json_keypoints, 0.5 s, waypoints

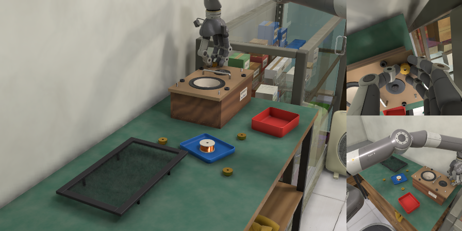R 641 -487 148, -2 -3 -100, -60 -80 3, 23, tips 0 -22 175, 30 16 176, 0 24 179, -30 15 176. Base. Camera 379 1218 683, 22 -88 -41, -97 -24 -1
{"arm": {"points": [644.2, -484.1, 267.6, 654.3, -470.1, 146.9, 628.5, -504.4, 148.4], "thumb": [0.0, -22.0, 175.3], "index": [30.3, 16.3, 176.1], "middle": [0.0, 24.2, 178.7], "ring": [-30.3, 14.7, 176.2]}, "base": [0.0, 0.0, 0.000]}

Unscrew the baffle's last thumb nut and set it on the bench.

{"arm": {"points": [637.9, -483.7, 267.6, 633.9, -474.5, 147.2, 644.4, -500.9, 148.2], "thumb": [0.0, -14.2, 172.7], "index": [30.3, 16.7, 175.9], "middle": [0.0, 15.1, 176.5], "ring": [-30.3, 15.2, 176.1]}}
